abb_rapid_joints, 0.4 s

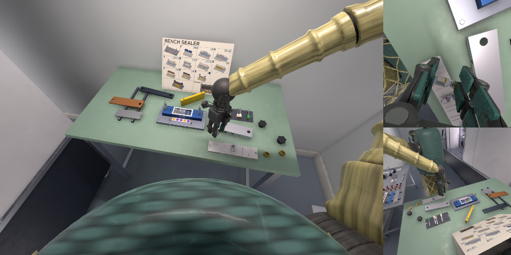R joints 125 35 39 131 -84 -51 44, 539 -142 101, -1 -1 -100, 59 -81 0, 37. Torso joints 715. Base. Head -3 54. Camera 123 -4 694, 59 -3 -81, -5 -100 0
MoveAbsJ [125.3,35.4,38.9,131.0,-84.0,-51.4,44.2], vmax, fine, tool0;
g_MoveTo 37.1;
Set_torso [715.3];
Set_base [0.0,0.0,0.0];
Set_head [-3.1,53.9];

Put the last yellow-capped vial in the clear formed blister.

MoveAbsJ [125.1,31.1,40.2,125.9,-79.0,-50.6,72.8], vmax, fine, tool0;
g_MoveTo 31.4;
